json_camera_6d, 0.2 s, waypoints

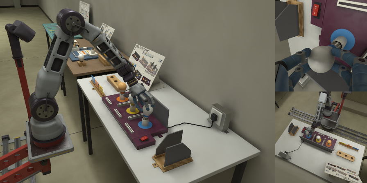R 52 91 1267, 49 87 10, -54 21 82, 40, tips 19 -27 145, 18 28 145, -18 29 146, -18 -30 146. Camera 807, 2 -89 -46
{"arm": {"position": [0.052, 0.091, 1.267], "rotation": [-0.687, 0.455, -0.567, -0.538, 0.207, 0.817], "gripper": 0.040, "thumb": [0.019, -0.027, 0.145], "index": [0.018, 0.028, 0.145], "middle": [-0.018, 0.029, 0.146], "ring": [-0.018, -0.030, 0.146]}}

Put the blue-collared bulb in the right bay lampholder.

{"arm": {"position": [0.045, 0.091, 1.272], "rotation": [-0.671, 0.485, -0.560, -0.482, 0.288, 0.827], "gripper": 0.025, "thumb": [0.018, -0.015, 0.142], "index": [0.018, 0.007, 0.139], "middle": [-0.018, 0.006, 0.139], "ring": [-0.018, -0.006, 0.138]}}
